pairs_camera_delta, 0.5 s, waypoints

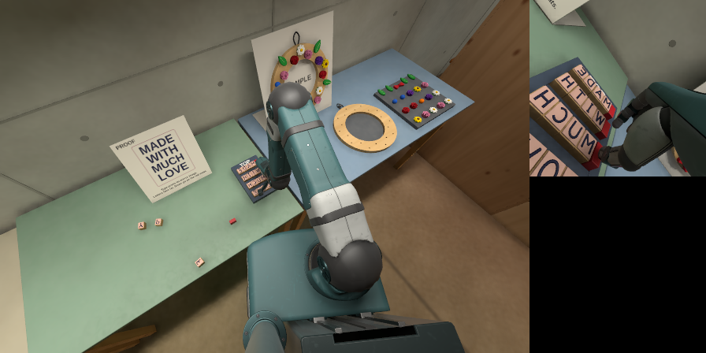R -3 -30 1034, 8 21 97, -53 -82 22, 19, tips 14 24 124, 15 71 126, 6 44 74. Base. Camera 945, 0 -49 -87

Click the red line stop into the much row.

position x=+0 y=+4 z=+7 rotation rx=+0.0 ry=-0.2 rz=-0.1 grip=+1 thumb thumb_x=+1 thumb_y=-1 thumb_z=+1 index index_x=+1 index_y=-1 index_z=+0 middle middle_x=+0 middle_y=+0 middle_z=+0 | base forward=+0 left=+0 turn_left=+0.0
